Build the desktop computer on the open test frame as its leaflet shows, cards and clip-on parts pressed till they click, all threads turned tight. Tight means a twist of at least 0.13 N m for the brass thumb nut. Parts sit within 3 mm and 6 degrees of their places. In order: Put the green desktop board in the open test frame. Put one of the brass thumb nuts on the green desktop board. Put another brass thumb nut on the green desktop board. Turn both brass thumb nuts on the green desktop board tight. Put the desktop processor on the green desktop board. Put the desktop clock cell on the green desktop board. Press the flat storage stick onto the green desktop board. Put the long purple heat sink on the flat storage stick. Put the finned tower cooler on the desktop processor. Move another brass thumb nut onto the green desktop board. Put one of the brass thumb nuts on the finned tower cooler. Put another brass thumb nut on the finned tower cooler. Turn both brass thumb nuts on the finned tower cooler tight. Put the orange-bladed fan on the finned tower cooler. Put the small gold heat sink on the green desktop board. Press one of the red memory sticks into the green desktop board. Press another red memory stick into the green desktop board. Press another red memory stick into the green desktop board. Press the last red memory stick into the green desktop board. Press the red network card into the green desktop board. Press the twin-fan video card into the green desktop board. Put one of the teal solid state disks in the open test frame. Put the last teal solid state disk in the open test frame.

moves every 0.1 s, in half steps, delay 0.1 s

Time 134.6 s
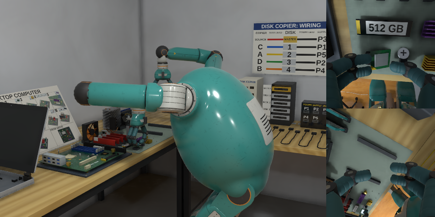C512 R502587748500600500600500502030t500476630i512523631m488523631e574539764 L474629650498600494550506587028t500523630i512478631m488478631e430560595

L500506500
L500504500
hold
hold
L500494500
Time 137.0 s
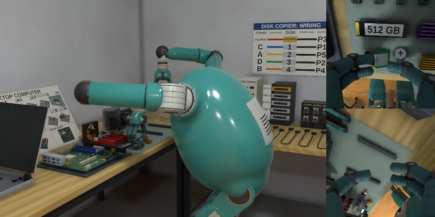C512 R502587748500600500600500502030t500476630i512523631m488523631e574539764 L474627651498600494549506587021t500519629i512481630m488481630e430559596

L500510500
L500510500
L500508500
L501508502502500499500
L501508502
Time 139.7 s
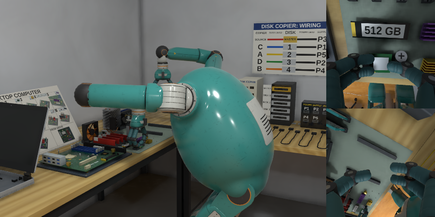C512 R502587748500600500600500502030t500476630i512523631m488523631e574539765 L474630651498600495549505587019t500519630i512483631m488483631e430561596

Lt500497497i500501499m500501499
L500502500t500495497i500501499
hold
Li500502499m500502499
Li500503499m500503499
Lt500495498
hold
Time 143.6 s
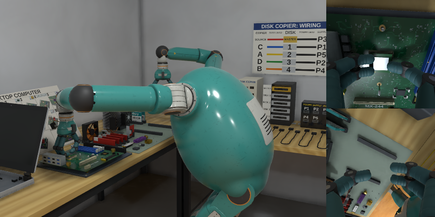C512 R502587748500600500600500502030t500476630i512523631m488523631e574539764 L405626611500600501549499587019t500519630i512482630m488483630e438556544

L500506500
L500508500
L500508500
L500498500
hold
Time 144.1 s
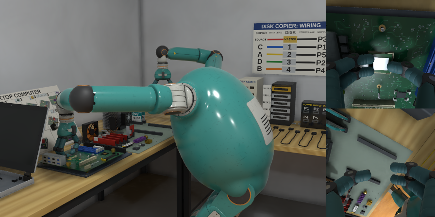C512 R502587748500600500600500502030t500476630i512523631m488523631e574539764 L406627611500600501549499587019t500519630i512482630m488482630e438557544

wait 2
L500500500
hold
Lt500497498i500503499m500503499
Lt500499500i500501500m500501500
Lt500501500i500499500m500499500
Lt500503500i500497500m500497500
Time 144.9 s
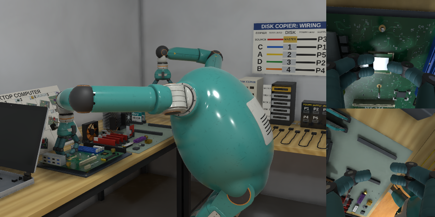C512 R502587748500600500600500502030t500476630i512523631m488523631e574539764 L406627611500600501549499587019t500519630i512482630m488482630e438556544

Lt500504500i500495500m500495500
Lt500511500i500489500m500489500
Lt500514504i500482509m500482508
Lt500517512i500481515m500482515
Lt500523515i500480513m500480513
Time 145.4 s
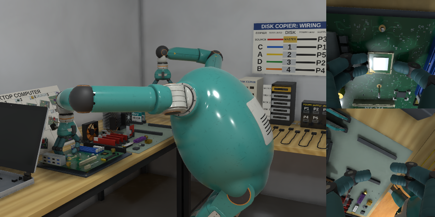C512 R502587748500600500600500502030t500476630i512523631m488523631e574539764 L405627611500600501549499587047t500532633i512468636m488468636e438556544

Li500484508m500484508
Lt500512505i500482505m500482505
Lt500511501i500485502m500484502
Lt500516500i500491501m500491501
Lt500502499i500495500m500495500
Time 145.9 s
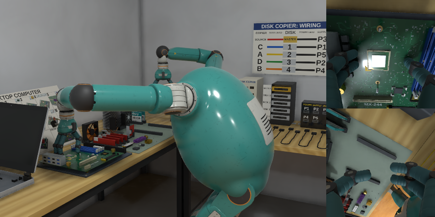C512 R503587749500600500600500502030t500476630i512523631m488523631e574539764 L406624612499600501549500587085t500553646i512451647m488451647e438556544

Lt500498500
L496520491m500495500
L499514492t500496500i500494500
L499504492t500496500m500493500
L511492500501496497500i500493499
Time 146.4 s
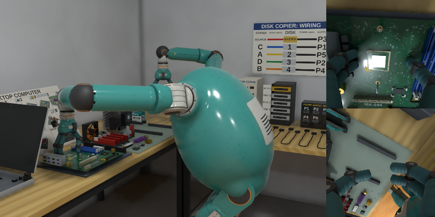C512 R502587749500600500600500502030t500476630i512523631m488523631e574539764 L406624612499600500549500587085t500553645i512451647m488452647e438556545

L539480519497490499500t500499500i500492499m500492499
L569476540493484498500t500501500m500494499
L590484558489480500500i500501500m500501500
L600490567487480500500m500503500
L605494567487478500500i500503500e473496576
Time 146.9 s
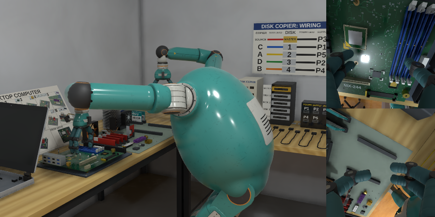C512 R502587748500600500600500502030t500476630i512523631m488523631e574539764 L422620621500600494537506593090t500553645i512445646m488445646e436554550

L604494566487478500500e476492588
L604494566485478501500
L606494567486478503500
L606496567488478502500
L605494567488478502500
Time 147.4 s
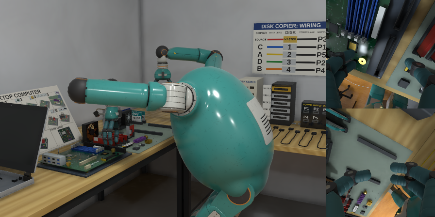C512 R502587748500600500600500502030t500476630i512523631m488523631e574539764 L450619638500598481518519597089t500553645i512447646m488447646e430554575

L604494566486478503500
L599496563489480504500
L584496554491482504500e529492605
L562498539493486503500
L530498518
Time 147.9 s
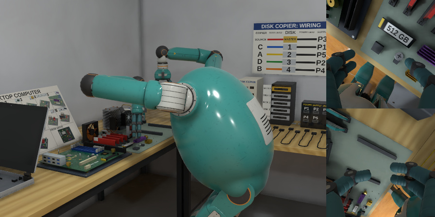C512 R502587748500600500600500502030t500476630i512523631m488523631e574539765 L475617654501595470500530595089t500553645i512447646m488447646e433553607

hold
L500500500
hold
L501506497
L498520488
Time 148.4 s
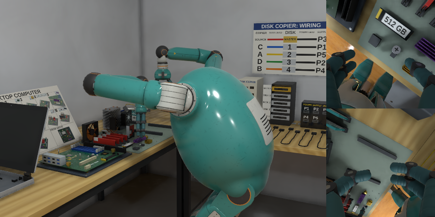C512 R502587748500600500600500502030t500476630i512523631m488523631e574539764 L478617656501595469498531595089t500553645i512447646m488447646e435553612

L496534484
L498536490
L499528498
L500514500
hold
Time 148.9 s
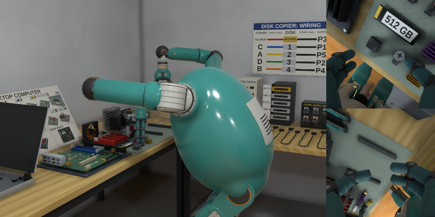C512 R502587748500600500600500502030t500476630i512523631m488523631e574539764 L477624653501595469498531595089t500553645i512447646m488447646e434557611

hold
L498500494
L494500489
L493500488
L493500488
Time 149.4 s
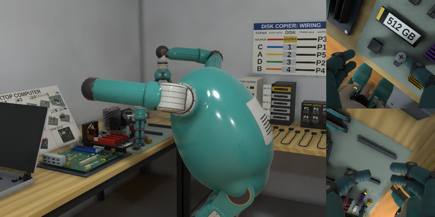C512 R502587748500600500600500502030t500476630i512523631m488523631e574539764 L476624652501595470498530595089t500553645i512447646m488447646e434557609

L493502488
L493502488
L493500488
L493500488497500499500
L493502488
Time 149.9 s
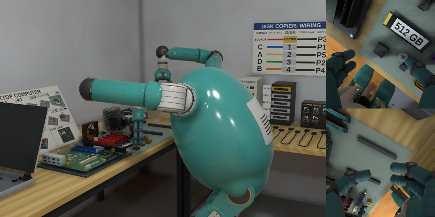C512 R502587748500600500600500502030t500476630i512523631m488523631e574539764 L475624648502595469498531595089t500554645i512447646m488447646e432557605

L493502488
L495502491
Lt500498501
hold
hold
L500486500499496503500t500492500i500510499m500510499
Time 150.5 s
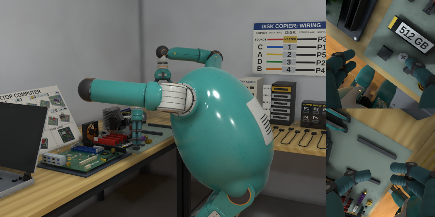C512 R502587748500600500600500502030t500476630i512523631m488523631e574539764 L474624647502595469499531595090t500554646i512447646m488447646e432557603

L498472501500490504500t500488496i500513495m500513495
L498474507503474507500t500490495i500514491m500513491
L496488512507458512500t500494495i500514486m500514486
L495498515508444516500t500495493i500512489m500512489
L496502517509436518500t500488489i500510494m500511494e500484496
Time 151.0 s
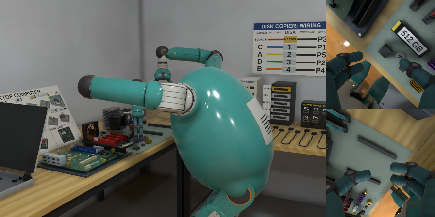C512 R502587748500600500600500502030t500476630i512523631m488523631e574539764 L473620648502596472479528594059t500541641i512465637m488465637e432554602

L496504517511432517500t500490490i500509498m500509498e500486494
L496504517510432515500t500493494i500505500m500505500e500488494
L496506517509432514500t500496498i500505500m500505500
L494504517511432513500t500496500i500504500m500505500
L496508517511430511500t500496500i500504500m500504500
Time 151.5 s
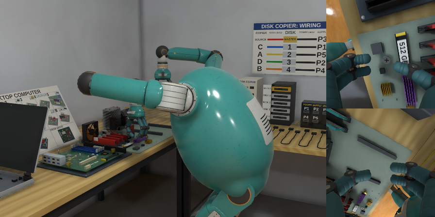C512 R502587748500600500600500502030t500476630i512523631m488523631e574539764 L472621653502598482421512560033t500528629i512478631m488478631e432551601

L496508517511430511500t500493500
L496508518512430508500t500495499i500500499m500500499
L496506517511432507500t500497500i500501500m500501500
L496508517511432507500t500501500i500501500m500501500e501492497
L496508517510432505500t500499499i500503499m500503499
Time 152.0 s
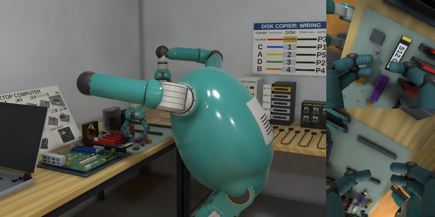C512 R502587748500600500600500502030t500476630i512523631m488523631e574539764 L471623658502600492400502507024t500522629i512481630m488481630e432551600

L496506517510434503500t500499500i500501500m500501500
L495508515509442501500t500498500i500499500m500499500
L497504508506466500500t500499501
hold
L500500500500498500500
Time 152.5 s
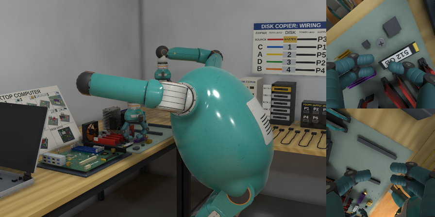C512 R502587748500600500600500502030t500476630i512523631m488523631e574539764 L470625662501600500410501456022t500520629i512482630m488482630e432551599

hold
hold
L508498493499520498500t500504500i500496500m500496500
L518496487499540496500t500512501i500487500m500487500
L523496483500552494500t500516506i500480511m500480511
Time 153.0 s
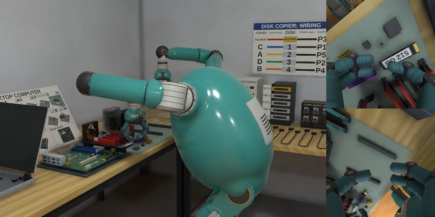C512 R502587748500600500600500502030t500476630i512523631m488523631e574539764 L471624661502600499407502464026t500523630i512479630m488479630e431551599

L526494479499560492500t500521514i500475516m500475516
L528494479501564491500t500519514
L528496479501562491500i500491506m500491506
L523496483502554493500
L517496487502542493500e502498499
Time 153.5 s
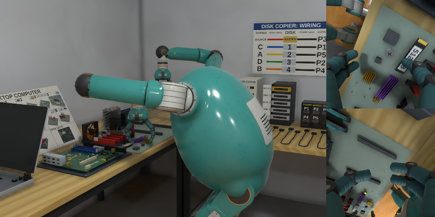C512 R502587748500600500600500502030t500476630i512523631m488523631e574539764 L477623656508600498401508513080t500549646i512452646m488452646e431552597

L510498492500522496500
hold
L500502500500502500500
hold
L500500500
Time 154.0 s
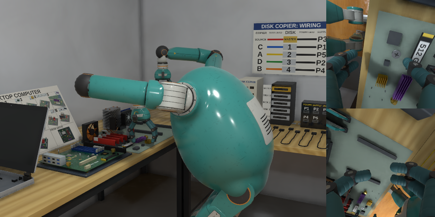C512 R502587748500600500600500502030t500476630i512523631m488523631e574539764 L480623654510599497406511533081t500550646i512451647m488451647e431552596

hold
L502508499
L502516499
L502518499497500499500
L502514499
L504510499500500500500
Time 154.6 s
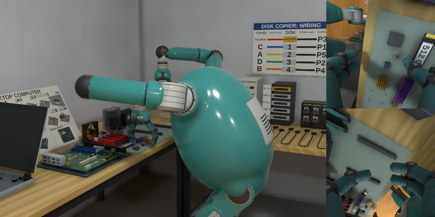C512 R502587748500600500600500502030t500476630i512523631m488523631e574539764 L480626654511599495406512532081t500550646i512451647m488451647e431554597

L505506496
L511502494
L514500492
L518500491
L519500488
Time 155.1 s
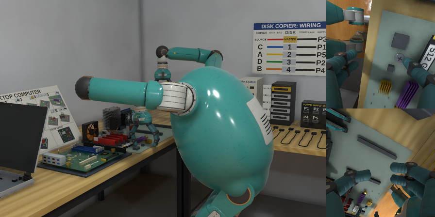C512 R502587748500600500600500502030t500476630i512523631m488523631e574539764 L482627653511599496406511533081t500550646i512451647m488451647e431555597

L519500488
L516500492
L509498496
L502494499
L496486501
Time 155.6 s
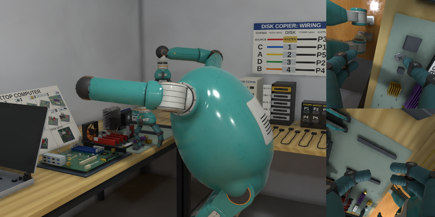C512 R502587748500600500600500502030t500476630i512523631m488523631e574539764 L487627650511599496406511533081t500550646i512451647m488451647e431555598

L494482502
L496486501
hold
hold
hold
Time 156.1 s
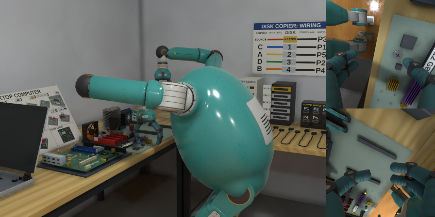C512 R502587748500600500600500502030t500476630i512523631m488523631e574539764 L486623651511599496406512533081t500550646i512451647m488451647e431553598

L498494505503510501500t500492495i500508496m500508496
L495488508504520505500t500488490i500511491m500511491
L492486514505530507500t500489489i500513487m500513487
L492490518505534507500t500488488i500512488m500512488
L489496521505534509500t500491492i500511492m500511492
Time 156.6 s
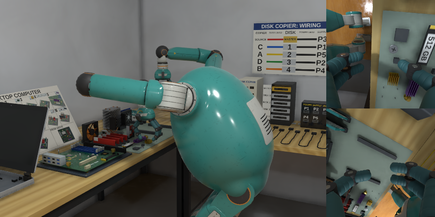C512 R502587748500600500600500502030t500476630i512523631m488523631e574539764 L485621653507600497413507548054t500537636i512465636m488466636e431552599

L489504521505532509500i500510497m500510497
L491516516502524506500i500506499m500506499
L493522509501516504500t500498500i500505500m500506500
L497516503t500495501i500505500m500505500
Lt500493501
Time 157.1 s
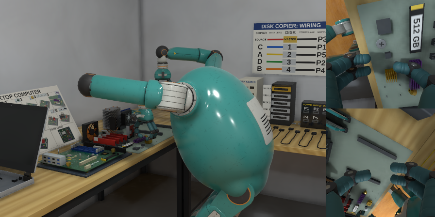C512 R502587748500600500600500502030t500476630i512523631m488523631e574539764 L482624657501600499425501567032t500527629i512478631m488479631e432553603

Lt500495500
L500500500t500496500
L497502499t500501499
L485512484500506500500t500499499i500503499m500503499
L474524471497512499500t500498500i500501500m500501500e488506462
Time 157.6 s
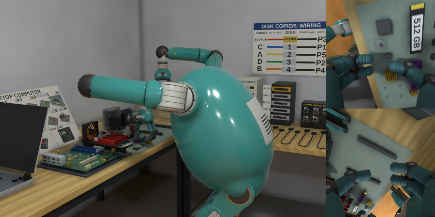C512 R502587748500600500600500502030t500476630i512523631m488523631e574539764 L481626656501600499427501568024t500523629i512481631m488481631e432554601

L478534476t500498499i500502499m500501499
L489536489500504500500t500499500i500499500m500499500
L497524497
hold
hold
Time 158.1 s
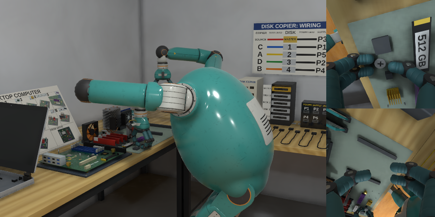C512 R502587748500600500600500502030t500476630i512523631m488523631e574540764 L478632652501600499430502571022t500521629i512481630m488481630e430557597

hold
hold
L500502500
hold
L500502500
L500502500
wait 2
Lt500495500i500505500m500505500
hold
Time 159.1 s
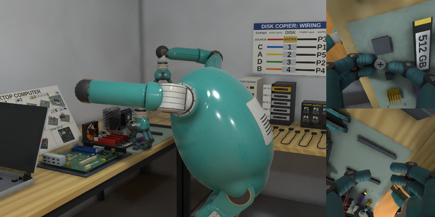C512 R502587748500600500600500502030t500476630i512523631m488523631e574540765 L478633652501600499430502571022t500521629i512481630m488481630e430558597

L500502500i500505500
Lt500497500i500505500m500505500
Li500505500m500505500
Lt500497500i500505500
L500504500t500500499i500501499m500501499
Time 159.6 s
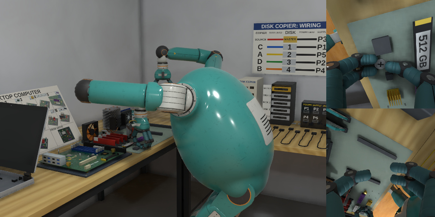C512 R502587748500600500600500502030t500476630i512523631m488523631e574540765 L478633652501600499430502571011t500516629i512487631m488487631e430558597

Lt500498498i500502498m500502498
L500502500t500496497i500503497m500503497
Li500503498m500503498
Lt500495498i500504499m500504499
hold
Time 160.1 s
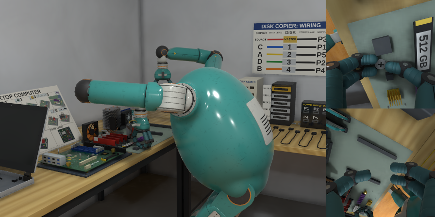C512 R502587748500600500600500502030t500476630i512523631m488523631e574540765 L478633652501600499430502571011t500516629i512487630m488487630e430558597

hold
L500488500
L495474498500504500500
L475464479500520500500
L452460458500538500500
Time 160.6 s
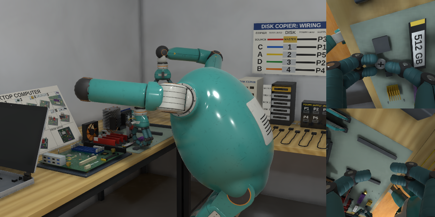C512 R502587749500600500600500502030t500476630i512523631m488523631e574540765 L476628651501600499434502575011t500516629i512487631m488487631e430554593

L430466439500556500500
L419476426500568500500
L413482422500572500500e515482375
L411486422500574500500e524482378
L411488422500574500500
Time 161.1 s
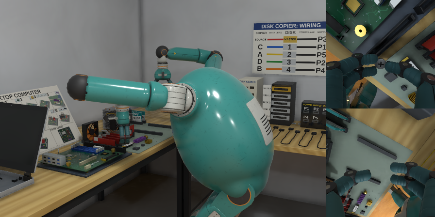C512 R502587748500600500600500502030t500476630i512523631m488523631e574540764 L457622634501600500481500598011t500516629i512487631m488487631e431550568

L416492425501570502500
L438516444499552503500
L465538468498530501500
L485532489498514501500
hold
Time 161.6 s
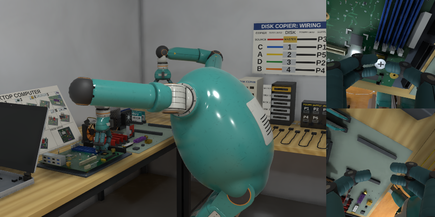C512 R502587748500600500600500502030t500476630i512523631m488523631e574539764 L441625619501600500527500596011t500516629i512487631m488487631e438550547

hold
hold
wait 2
L500502500500498500500
L502502499502496499500
L504502500503494501500
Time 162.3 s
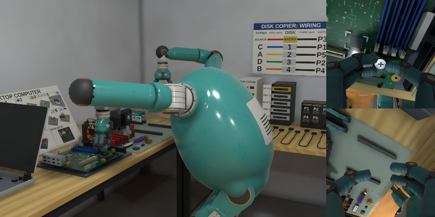C512 R502587748500600500600500502030t500476630i512523631m488523631e574539764 L441626619500600500527500596011t500516629i512487631m488487631e438551547

L504500500501492502500t500496498i500505497m500505497
L502502499
L500504500500498500500
L500506500
L500508500
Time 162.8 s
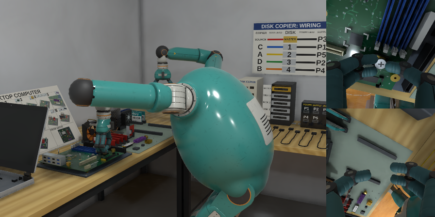C512 R502587748500600500600500502030t500476630i512523631m488523631e574539764 L441626619500600501523499597011t500516629i512488631m488487631e438551546

L500508500
L500508500
L500508500
L500500500
hold
